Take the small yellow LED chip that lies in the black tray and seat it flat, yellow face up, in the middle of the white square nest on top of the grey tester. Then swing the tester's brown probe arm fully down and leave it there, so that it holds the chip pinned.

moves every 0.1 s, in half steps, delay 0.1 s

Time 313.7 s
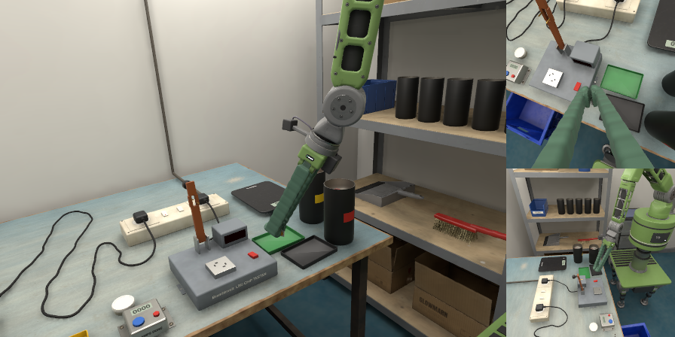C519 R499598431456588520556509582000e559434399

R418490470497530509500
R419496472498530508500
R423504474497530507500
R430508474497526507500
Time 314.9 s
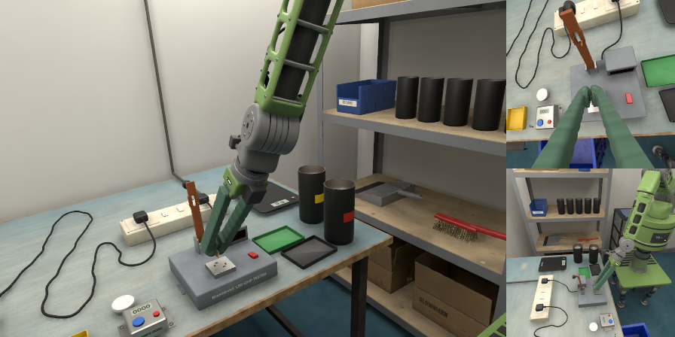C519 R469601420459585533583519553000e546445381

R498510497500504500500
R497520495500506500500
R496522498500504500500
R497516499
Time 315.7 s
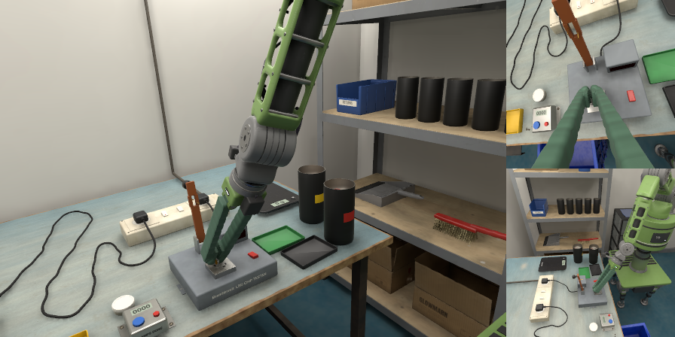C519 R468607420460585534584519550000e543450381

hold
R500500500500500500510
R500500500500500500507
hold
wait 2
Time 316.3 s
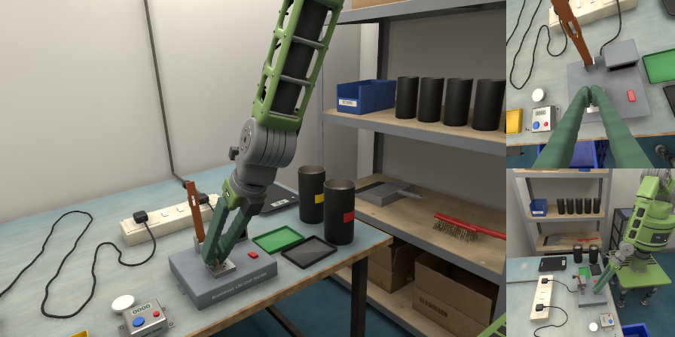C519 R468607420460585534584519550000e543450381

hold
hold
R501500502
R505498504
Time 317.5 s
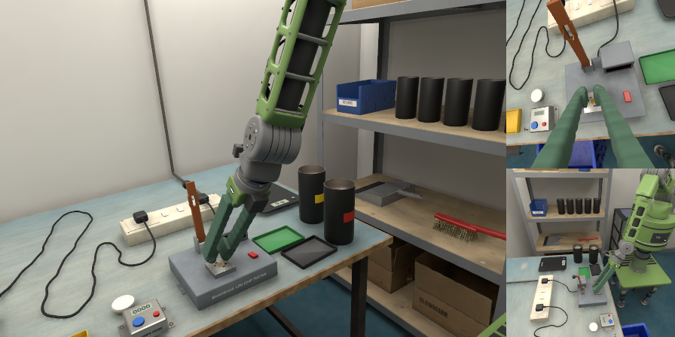C519 R470606421460585534584519550013e544449382

R501478502
R500464500504500499500
R498452501507500500500
R498438501507502500500
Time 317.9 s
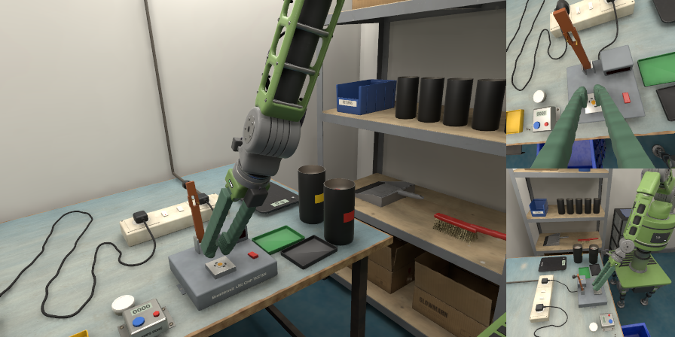C519 R470600421460584537584517551022e546443380

R498424504509502499500
R496414508511500498500
R493412512512502497500
R489410519512502497500
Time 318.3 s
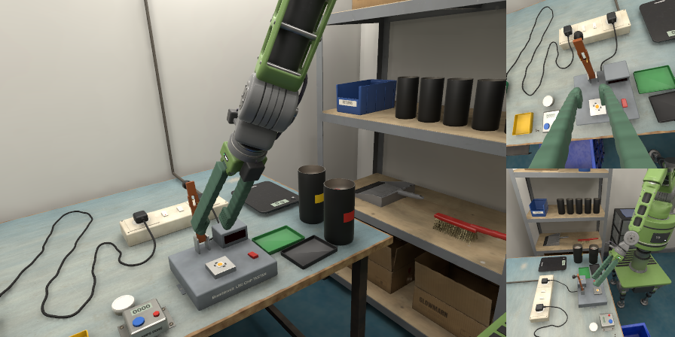C519 R469583422461582543584513552040e552432376

R483414525511502498500
R473426542511502498500
R463446556513500498500
R456482567513500498500
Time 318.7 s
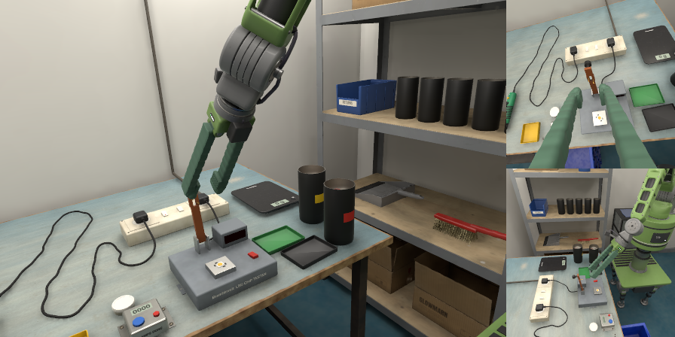C519 R464565430463578550585508552040e556427376

R456516572513502498500
R461534564512502500500
R466538551510500501500
R475534538508500502500
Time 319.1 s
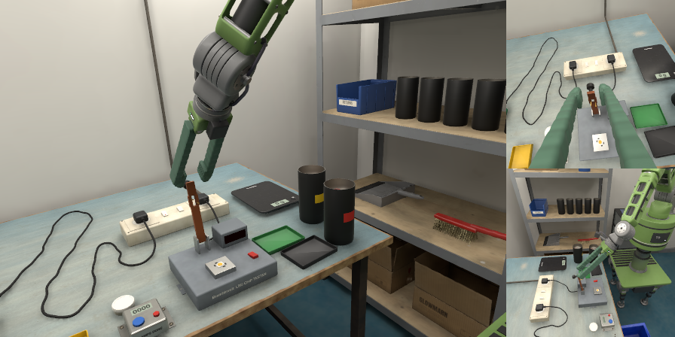C519 R456569444465575556586502551040e549439381

R484530530507500500500
R489522519
R492512510504498502500
hold
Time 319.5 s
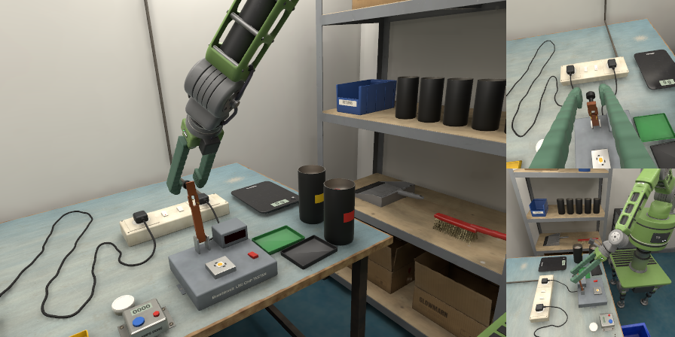C519 R452574449465573559586500551040e546445383

R498502501
R500500500500500500500
R500500500
hold
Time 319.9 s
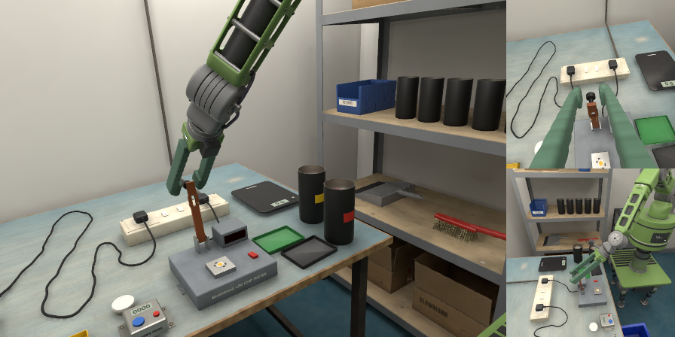C519 R452575450464572560586500552040e546445383

R500500500500500500478
R500500500
hold
hold
hold
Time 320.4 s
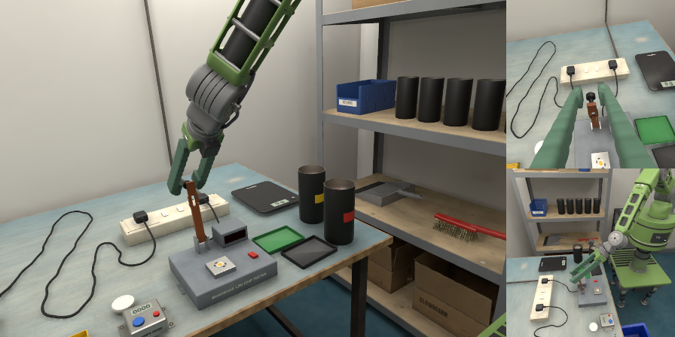C519 R452575450464572560586500552028e546445383

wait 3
R500500500500500500496
hold
R502500499
R504498492
R511494483499500498500
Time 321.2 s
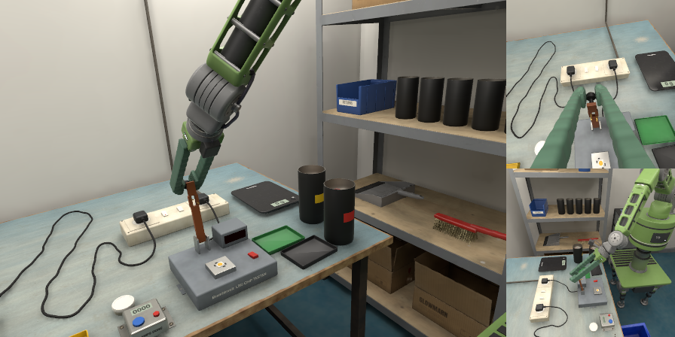C519 R452575450464572560586500551021e546445382

R518492469496500498500
R525494457495500496500
R531498446492500496500
R538506434492500496500
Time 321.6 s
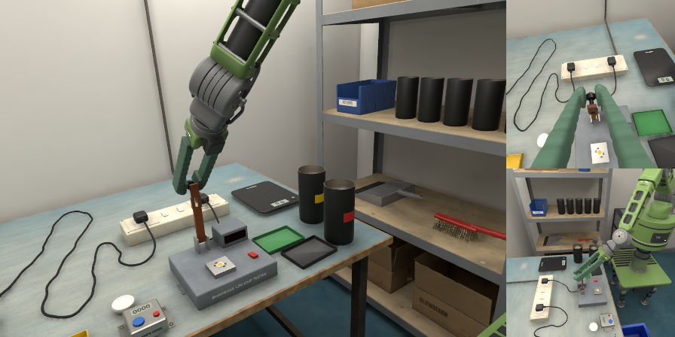C519 R457572442466574558586500551021e548439378

R541520428492500496500
R543532426491500494505
R539544431488500493500
R534554439490500492500
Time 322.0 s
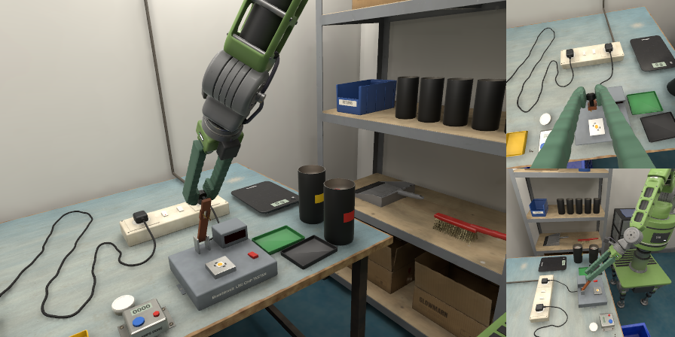C519 R466575427468578554586500551021e550434372

R528560448491500494500
R524562456492500496500
R518558466493500497500
R514554474493500497500
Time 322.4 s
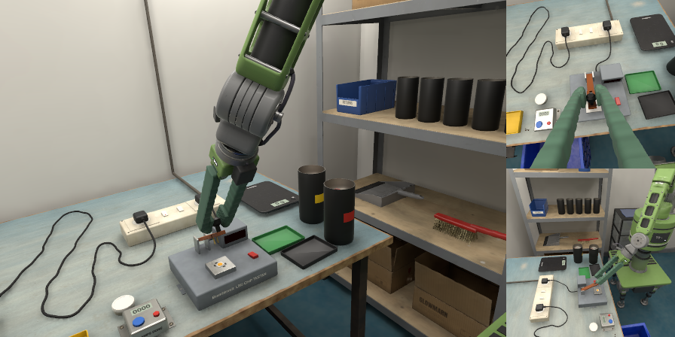C519 R472588416471582550586500551021e547439369

R508546480493500497500
R506536487
R503526491496500498500
R502518492
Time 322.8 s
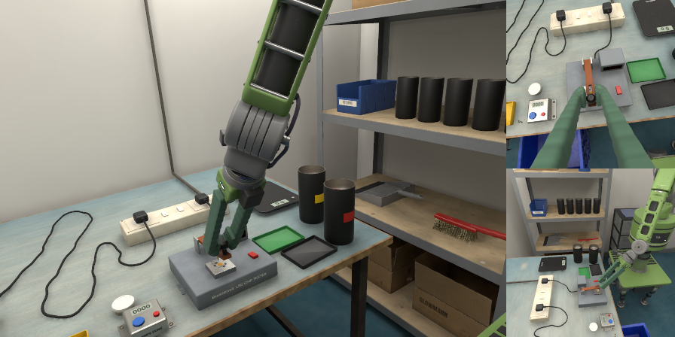C519 R474597413472584547586500551020e544443369

R501514494
R501510494
R499506496499500498500
R499504496
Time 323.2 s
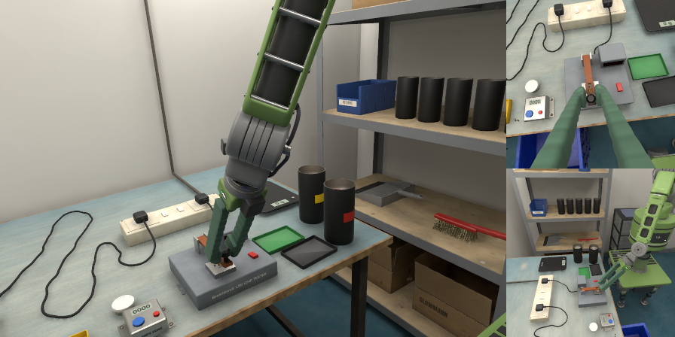C519 R475600412473584546586500551020e543445369

R499504496
R499504496
R499504496
hold
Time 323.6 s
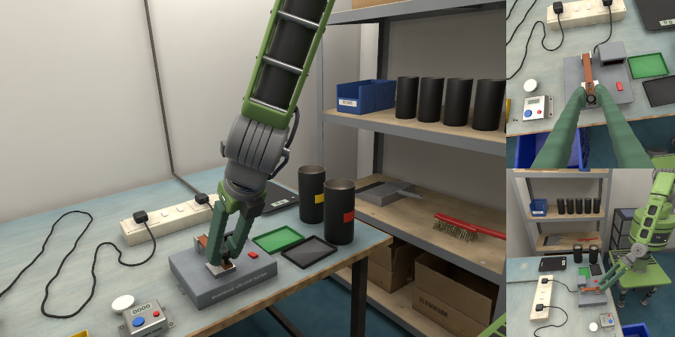C519 R475601412473584546586499551020e543446369

hold
R500500500500500500500
hold
hold
hold
R500500500500500500520
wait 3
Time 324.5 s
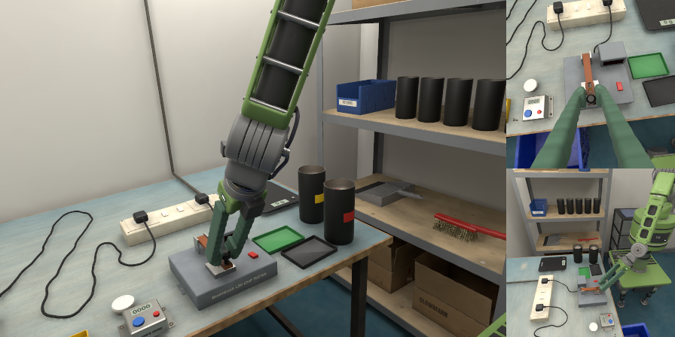C519 R475601412473584546586499551023e543446369

hold
hold
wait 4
R499498498
R499494496
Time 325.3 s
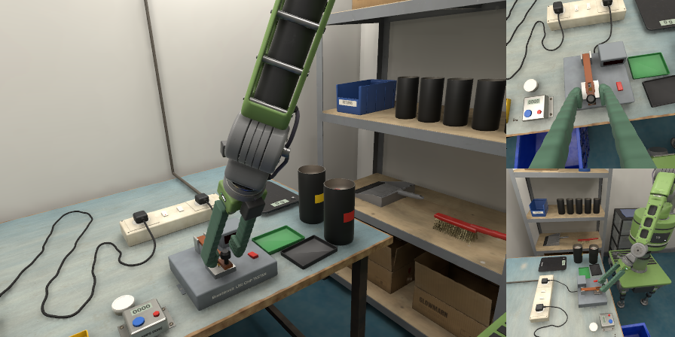C519 R475601412473584546586499551040e543446369

R503486493497500499500
R506472491
R507456488500500500500
R512446478
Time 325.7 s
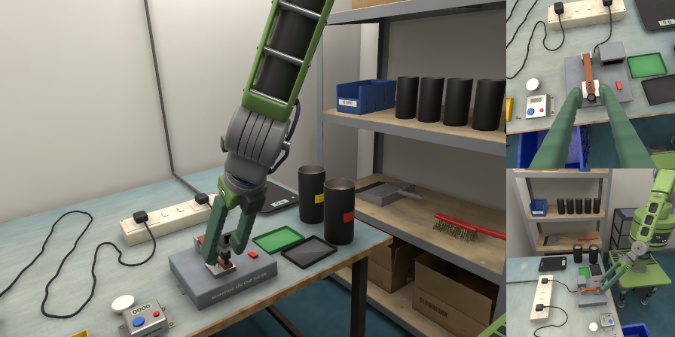C519 R476596411473585545586500551040e546440367

R516442473
R517444472
R517454475
R513468477
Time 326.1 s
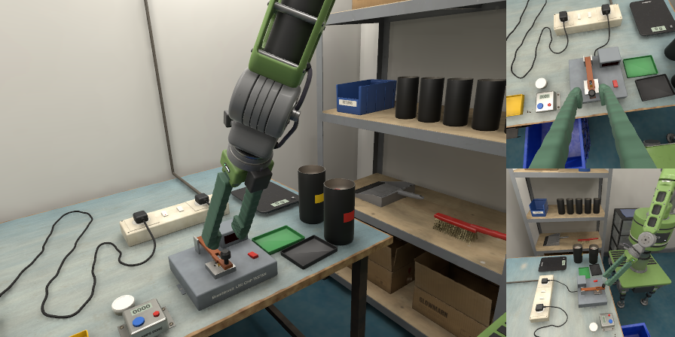C519 R479584405472585545586500552040e552430363

R509480485
R504490495
hold
hold
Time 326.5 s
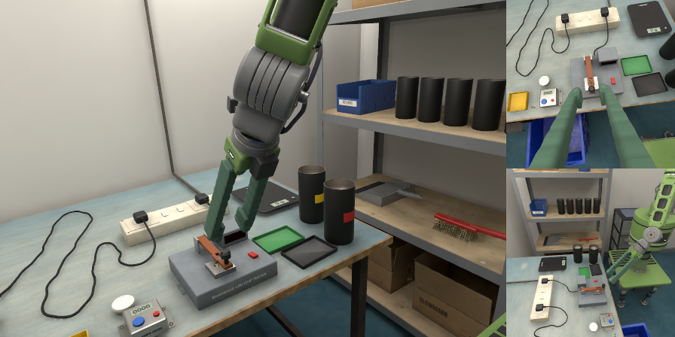C519 R481580402473585546586500551040e553427362

hold
hold
hold
hold
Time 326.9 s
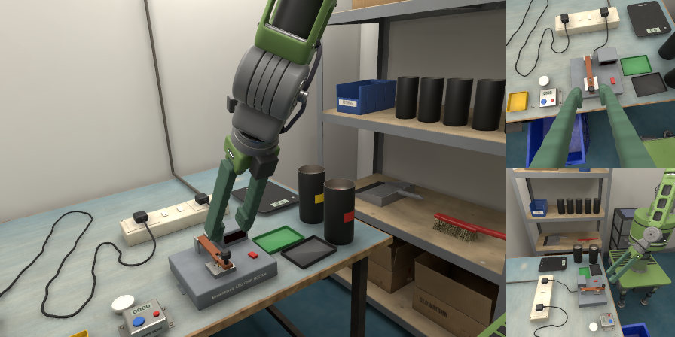C519 R481580402473585546586500551040e553427362

hold
hold
hold
hold
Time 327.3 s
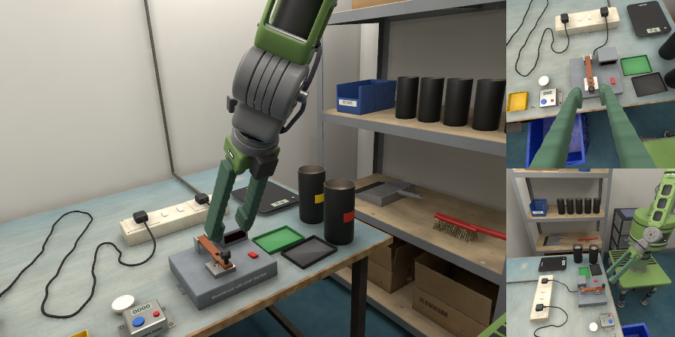C519 R481580402473585546586500551040e553427362

done
